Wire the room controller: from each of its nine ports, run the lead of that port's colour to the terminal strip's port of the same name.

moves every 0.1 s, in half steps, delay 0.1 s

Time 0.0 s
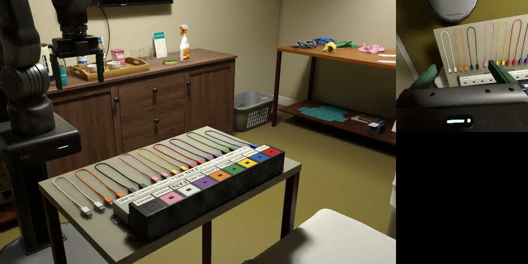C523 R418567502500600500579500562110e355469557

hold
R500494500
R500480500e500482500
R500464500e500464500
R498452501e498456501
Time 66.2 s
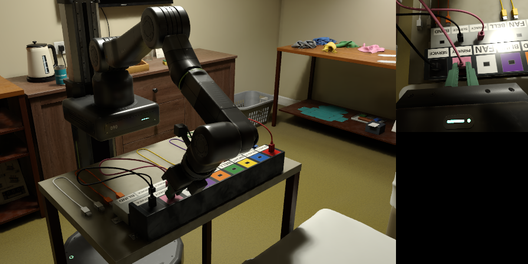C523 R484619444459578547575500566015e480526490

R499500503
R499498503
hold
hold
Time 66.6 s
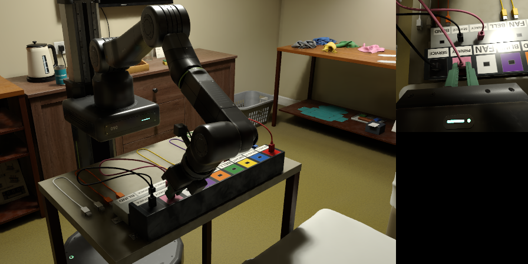C523 R484619444459579546575500566015e479524490

R499498503500500500513
hold
hold
hold
hold
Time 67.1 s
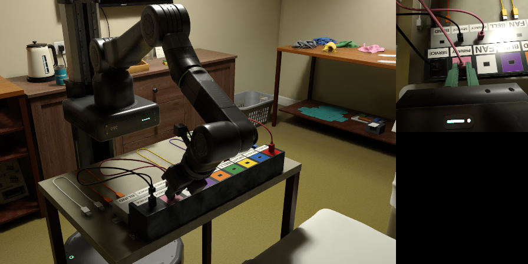C523 R484619444459579546575500566028e479524490

R501498502
R505486496497500497500
R514466486491500495500
R516438482487500490500
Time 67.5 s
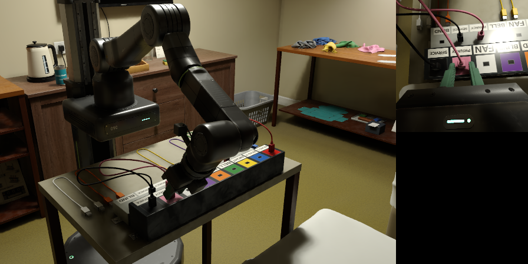C523 R485617443460580545575500566028e479522491

R515412485481502486500
R510398492473506477500
R506396500461512464500
R502416516458518457500
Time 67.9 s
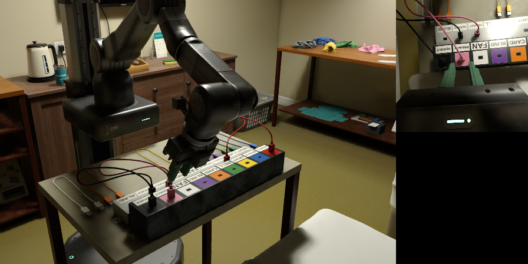C523 R488596440477593528578500563028e472499500

R500450537461520458500
R502480556468520464500
R503492570471520467500
R502496577472520468500
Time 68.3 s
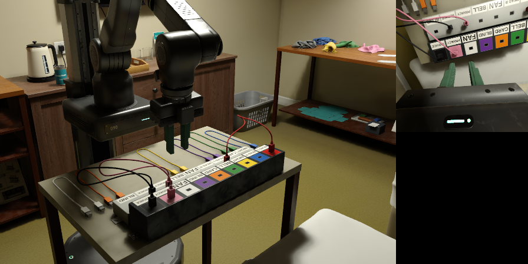C523 R488590448504600507585493553028e460475518

R499498581471520471500
R499500581468518470500
R499500581464518470500
R499498581458514472500
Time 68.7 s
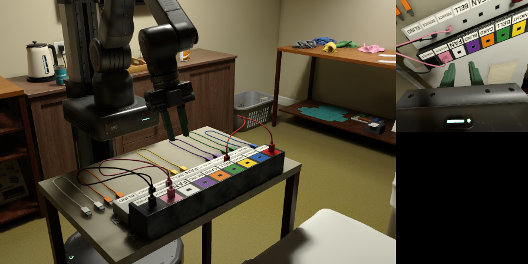C523 R488589465526595482589484543028e452463536

R496498580458508476500
R499498581458498478500
R502498577460492482500
R502498577463492483500
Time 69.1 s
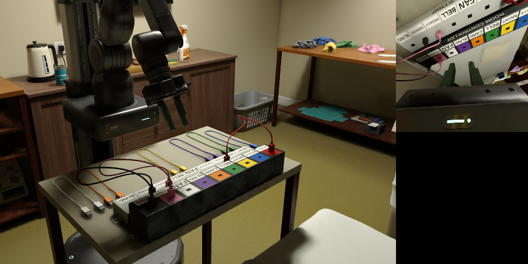C523 R488589484541577452587483547028e452458547

R503498579464492482500
R503506581469490483500
R503524579473488487500
R501546571479488496500
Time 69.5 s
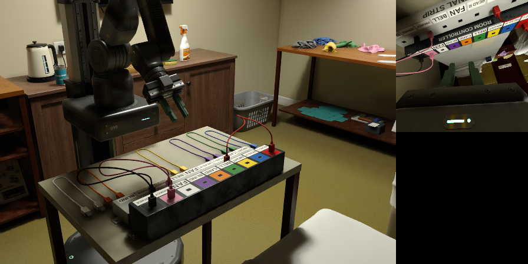C523 R488591501553559439581485556028e469465548

R502566556484488502500
R502578540487488505500
R501590528489490509500
R499602518491492510500
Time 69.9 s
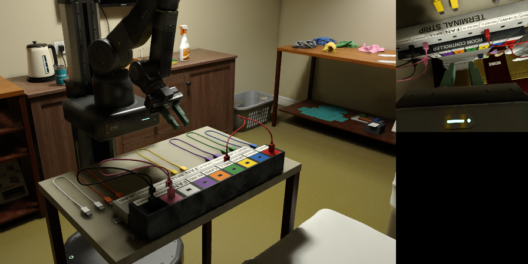C523 R488605510556555438577494563028e505496543

R499594509495496509500
R496570502499500507500
R496540500502500504500
hold
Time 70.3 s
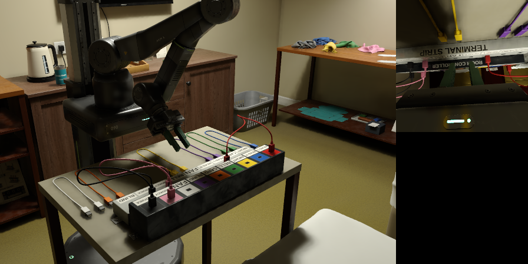C523 R489622512554557437576500565028e518520542

R498502501
hold
hold
R497518499
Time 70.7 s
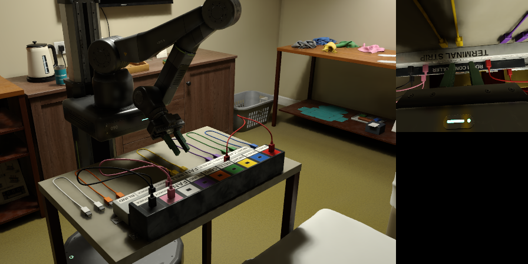C523 R488623512554557438576500565028e518520541

R497546497500502500500
R497562497
R497558499
R498540501
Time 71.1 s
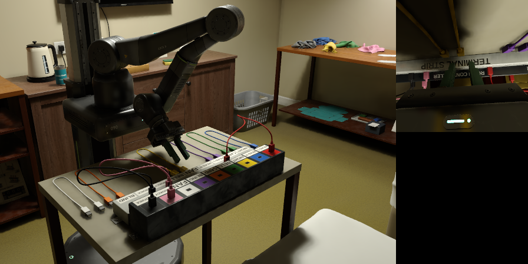C523 R488633511553557438576500565028e522535539

R498518501
R498504501
hold
R498500501500500500472
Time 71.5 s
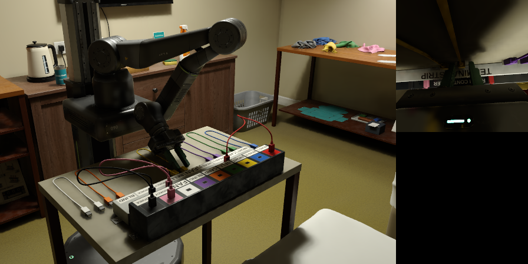C523 R488637511553557438576500565028e523538539

hold
hold
hold
hold
hold
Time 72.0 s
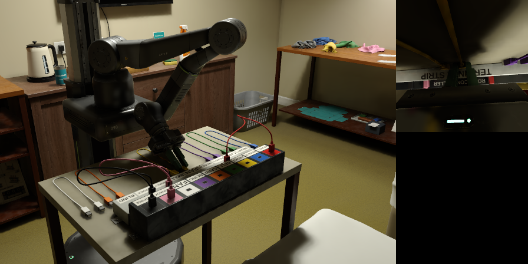C523 R488637511553557438576500565015e523538539

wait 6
R496482502502502499500
R498462501506504500500
R505442507515506500500
R512432514527506502500
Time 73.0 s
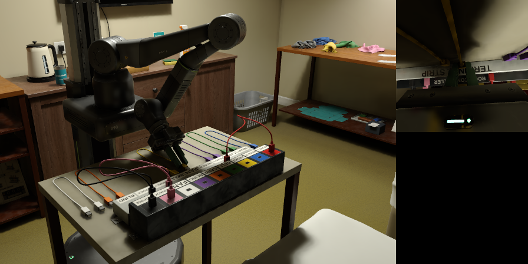C523 R488632511552560439577498563015e520525540

R525436529536504504500
R541448541542500506500
R554468551544494512500
R561488553544492516500
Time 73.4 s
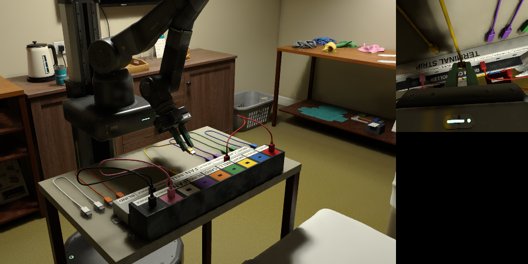C523 R496620518548575455579484559015e499486550

R564498549540490524500
R567500546540490529500
R571500540539490531500
R572502533535490533500
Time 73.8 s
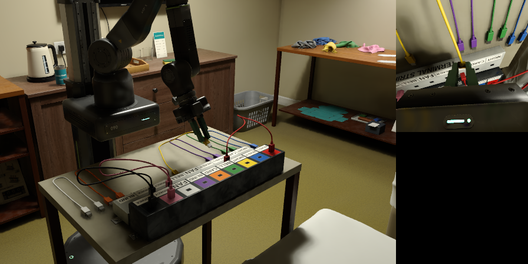C523 R509619528535592483578481559015e487473555

R575500525534490536500
R577498518535490537500
R577500503538490540500
R576502490537490543500
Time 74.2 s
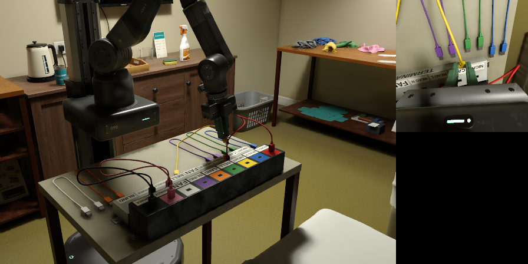C523 R526619533510599509578486561015e492479553

R571500477536492544500
R562498466536492544500
R544498464532492541500
R525500472528490536500
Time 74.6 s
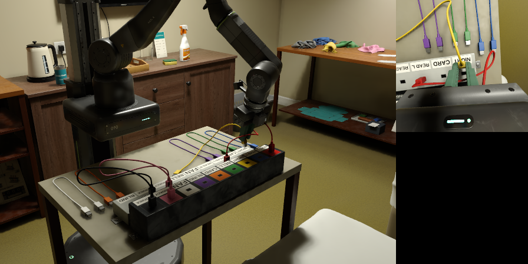C523 R541619527477591534577495563015e506498542

R512498486519492525500
R503498497510496513500
hold
hold
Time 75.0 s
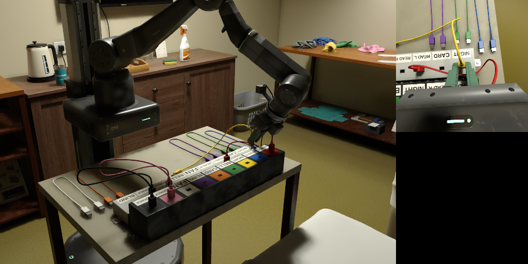C523 R544619524462582543575500566015e511507539

R497500499
hold
hold
R496504502
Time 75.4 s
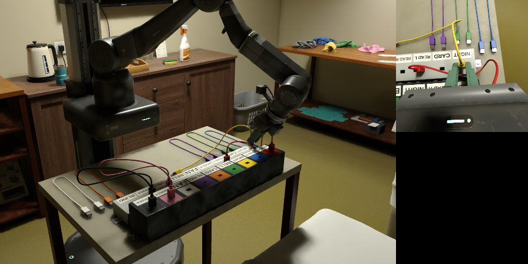C523 R544620524462582543575500566015e511507539

R496512502
R496518502
R497520499500502500500
R497522499497502499500
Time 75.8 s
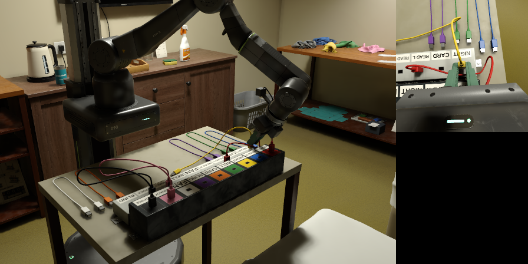C523 R543622524462582543575500566015e512509539

R496524500494500496500
R496526502492500492500
R496530502490500491500
R496532502490500491500
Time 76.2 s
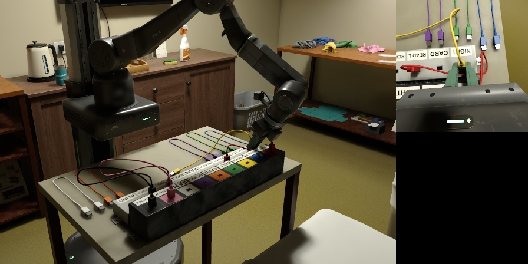C523 R543626524465585539575500566015e512508540

hold
R494516502
R496504502
R496498502
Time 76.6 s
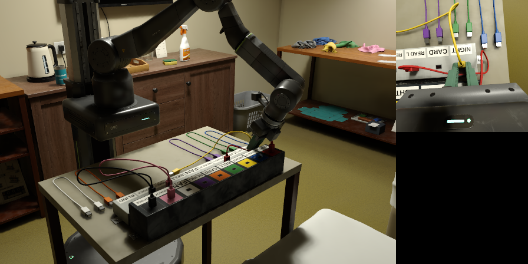C523 R544626524467587536575500566015e512507541

hold
hold
R496498502500500500511
hold
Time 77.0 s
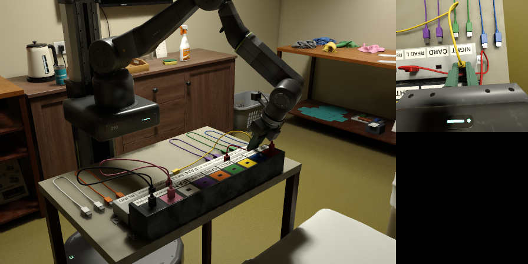C523 R544626524468588536575500566015e511506541

hold
hold
hold
hold
R499496498499502498500
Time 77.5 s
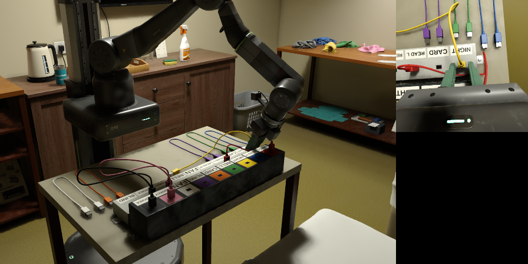C523 R543626524468587536575500566026e511506541

R506476489498502494500
R514450481497504488500
R516420480497506482500
R511400485498510475500
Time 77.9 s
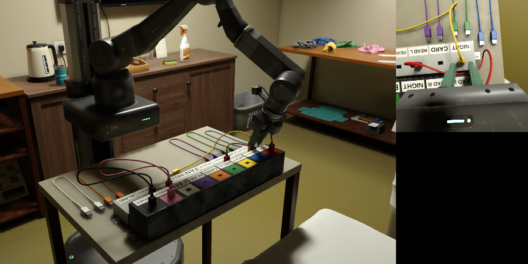C523 R546617521476590535577496564026e506499541

R503390492500518463500
R495394498502528454500
R481406495503536451500
R466424492503540455500
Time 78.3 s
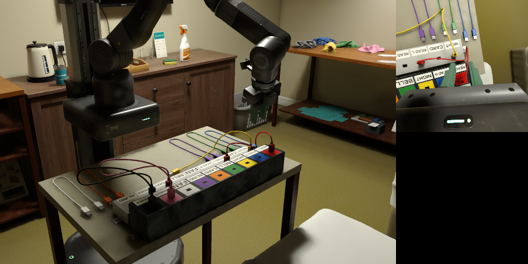C523 R545595520511592537582470549026e486477543

R454456489504544462500
R445482488502548469500
R443496487500550474500
R443498489495550478500
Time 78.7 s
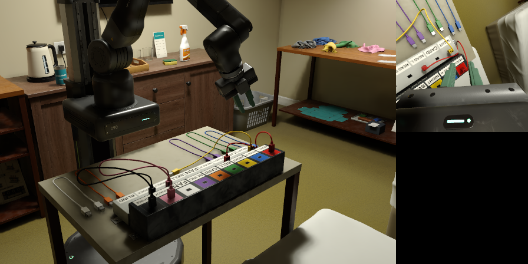C523 R535589517545585528584449519026e469466544

R442500490490552480500
R443500487483552485500
R442498485473550492500
R443498487464546498500
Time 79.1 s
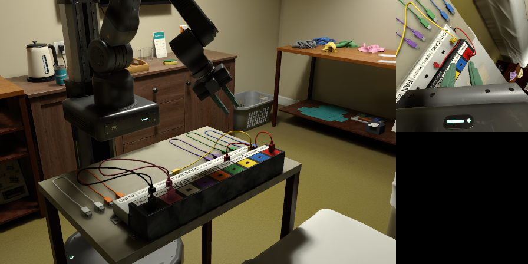C523 R523589514560580497580440495026e458459550

R441500488454538504500
R440500486448530511500
R442500485446528516500
R442500485449530519500
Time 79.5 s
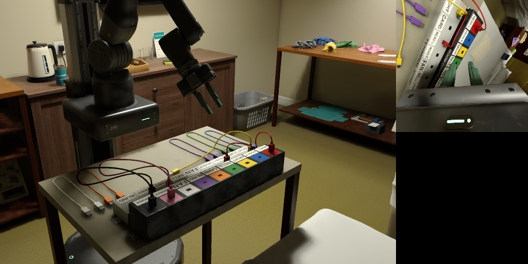C523 R511589511549574455582443496026e456457559

R440500486457534522500
R439498484466538523500
R439498484477544523500
R440504486486548523500
